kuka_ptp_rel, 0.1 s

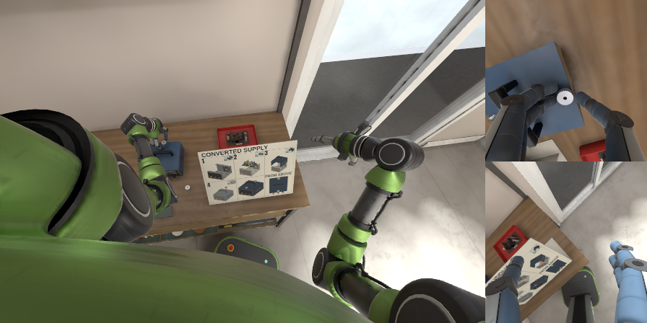R joints 4 5 131 45 -99 112, 523 -161 1239, 42 6 -91, -18 -97 -14, 126, tips 0 -75 146, 12 74 147, -12 74 147. L joints 48 18 72 33 -65 123, 479 589 968, 0 0 -100, 100 -1 0, 27, tips 0 23 145, 12 -21 147, -12 -21 147. Torso joints 838. Base. Camera 94 23 1824, 43 15 -89, 33 -94 0

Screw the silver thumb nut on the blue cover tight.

L: PTP_REL {A1 -0.07, A2 0.07, A3 -0.26, A4 0.09, A5 0.04, A6 -0.24}
L: GRIP(18.2)
L: SET_thumb({thumb_x 0.0, thumb_y -2.5, thumb_z 0.0})
L: SET_index({index_x 0.0, index_y 2.6, index_z 0.0})
L: SET_middle({middle_x 0.0, middle_y 2.7, middle_z 0.0})
